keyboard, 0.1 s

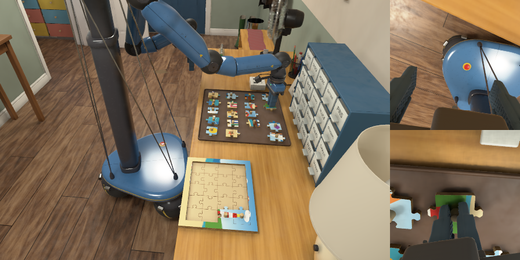R 376 721 1063, 0 100 0, 17 0 -99, 11. L -23 697 1433, 0 100 0, 13 0 -99, 94. Base. Camera 750, 0 64 77, 100 0 0

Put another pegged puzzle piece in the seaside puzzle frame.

R> a1 r8 s1 x11
